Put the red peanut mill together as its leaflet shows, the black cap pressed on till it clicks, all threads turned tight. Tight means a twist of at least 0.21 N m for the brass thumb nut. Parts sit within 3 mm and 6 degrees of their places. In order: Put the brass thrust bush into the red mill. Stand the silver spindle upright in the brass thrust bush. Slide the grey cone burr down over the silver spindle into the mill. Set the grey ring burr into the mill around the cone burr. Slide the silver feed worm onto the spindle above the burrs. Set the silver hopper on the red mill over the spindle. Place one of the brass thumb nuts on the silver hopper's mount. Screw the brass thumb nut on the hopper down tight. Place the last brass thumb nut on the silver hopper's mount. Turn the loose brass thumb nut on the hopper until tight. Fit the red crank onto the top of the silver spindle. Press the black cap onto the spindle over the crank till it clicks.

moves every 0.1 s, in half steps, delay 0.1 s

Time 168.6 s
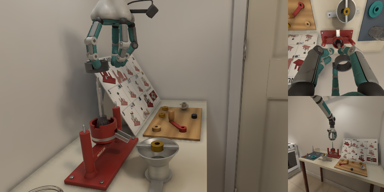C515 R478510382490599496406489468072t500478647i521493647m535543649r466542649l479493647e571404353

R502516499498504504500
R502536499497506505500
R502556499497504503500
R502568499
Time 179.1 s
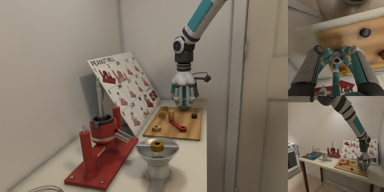C515 R539570464500600499401500487029t500477647i523493646m513518646r487518647l478493646e583440401

R469438458
R454434442500496500500
R449436435499492498500i495501498
R449438433499492498500i498500499
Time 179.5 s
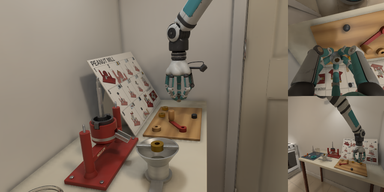C515 R530556454500600501401500484030t500477647i520494645m513519647r486519647l478493646e581429395

R449440433498492501500
R447440432498490501500
R445442431500490500500i498499500r504493496
R447444430500490500500
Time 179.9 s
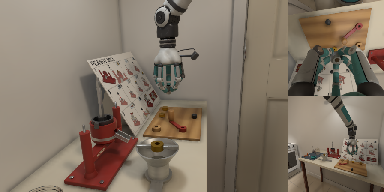C515 R518543440500600500403500477030t500477647i520494644m513518647r487518647l478493646e578419385

R447444430500488500500
R447446430498488501500
R444448429498488501500
R444448429500488500500
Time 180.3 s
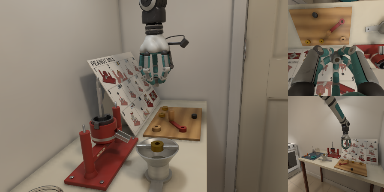C515 R506531424500600500405500469030t500477647i520494645m513518647r487518646l478493646e575412375

R445450428500490500500t500508496i499499500m494494496
R444450427500490500500
R443452428498488501500
R443454428498490501500
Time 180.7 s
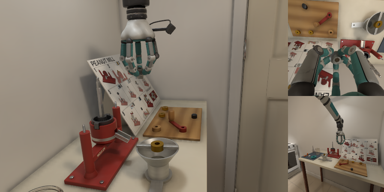C515 R493520408500600501408500461030t500477647i520494645m513518647r486518646l478493646e572409366

R443456428500492500500
R442460424500492500500i499499501r504492497l506503497
R442464424498492501500
R444472429498494501500
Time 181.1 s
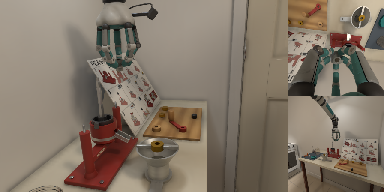C515 R479512391500600501411500455030t500477647i520494645m513518647r486518646l478493646e568409358

R449482435500496500500
R462490451
R479496470
R491496487
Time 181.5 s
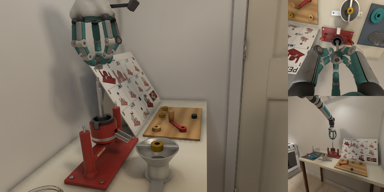C515 R469508379500600501412500453030t500476647i520494645m513518647r486518647l478493646e563413352

hold
hold
hold
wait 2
R504500502
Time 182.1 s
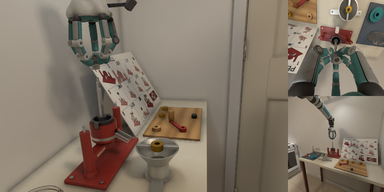C515 R468508378500600501412500453030t500476647i520494645m513518647r486518647l478493646e562414351

hold
hold
Rt500509496m493495496r503492496l507503496
hold
R501500502497500500500
